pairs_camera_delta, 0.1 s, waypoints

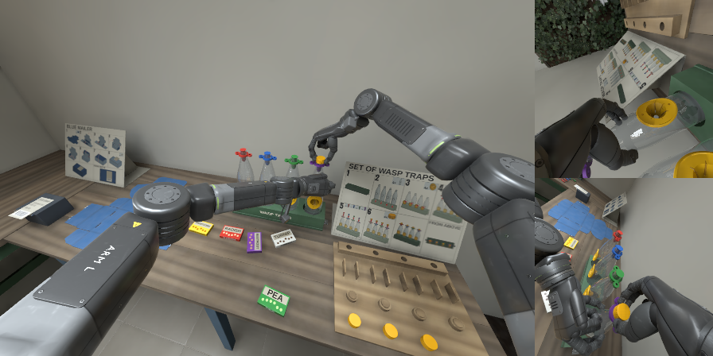R 187 -67 655, 0 80 59, -79 -37 50, 25, tips 15 27 124, 24 67 125, 6 67 125, -10 40 66, -21 39 59. L 187 20 711, 25 -23 94, -96 -15 22, 53, tips 16 -13 125, 23 -82 126, 6 -80 125, -10 -43 56, -22 -41 51. Base. Head 0 36. Camera 645, 0 -80 -59

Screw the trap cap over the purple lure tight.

R: position x=+1 y=+0 z=-1 rotation rx=+0.1 ry=+22.4 rz=+16.6 grip=-17 thumb thumb_x=+2 thumb_y=+23 thumb_z=-8 index index_x=-1 index_y=-11 index_z=-2 middle middle_x=+0 middle_y=-13 middle_z=-5 ring ring_x=+0 ring_y=+0 ring_z=-4 little little_x=+0 little_y=+0 little_z=-3 | L: position x=+1 y=+1 z=-1 rotation rx=+0.0 ry=+0.1 rz=+0.1 grip=-14 thumb thumb_x=+2 thumb_y=-31 thumb_z=-7 index index_x=-1 index_y=+17 index_z=-2 middle middle_x=+0 middle_y=+14 middle_z=-3 ring ring_x=+0 ring_y=+0 ring_z=+0 little little_x=+0 little_y=+0 little_z=+0 | base forward=+0 left=+0 turn_left=+0.0 | head pan=+0.1 tilt=+0.1
